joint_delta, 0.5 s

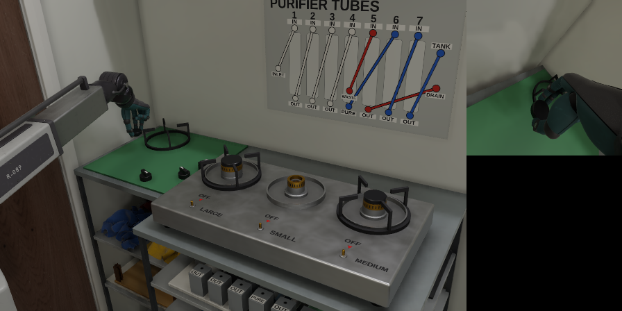R joints -14 96 205 3 -59 -5, 811 217 96, 0 0 -100, 95 32 0, 36, tips 15 18 122, 24 68 123, 6 69 123, -8 28 67, -16 31 58. Torso joints 578. Base. Camera -216 -939 706, 73 53 -44, 56 -82 -7

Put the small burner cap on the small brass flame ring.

R577542468476454539486t502518496i499490498m500491497r500500497l500500499 B500500500
